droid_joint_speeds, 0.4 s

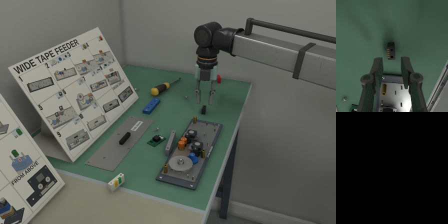R joints 20 93 166 171 0 -93 62, 797 -272 58, 0 0 -100, -99 -15 0, 29. Torso joints 580. Base. Camera 578 673 561, 30 -81 -50, -94 -35 0

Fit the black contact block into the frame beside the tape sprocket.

[0.00, -0.06, 0.000, 0.000, 0.00, 0.06, 0.02, 0.70, 0.000, 0.000, 0.000, 0.000]
